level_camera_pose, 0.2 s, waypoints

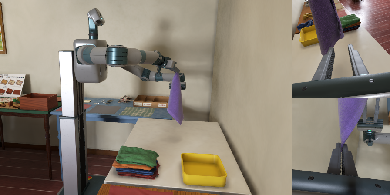R 211 188 1649, 62 37 69, -75 0 67, 4. L 215 393 1801, -29 41 -87, -95 1 32, 35. Base. Camera 1472, 0 22 98, 100 -2 0
R553547662562537569425500567004 L554598700471541413405501532035 B500500500

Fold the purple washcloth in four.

R553547662562537569426500567006 L554598700471540413405500532035
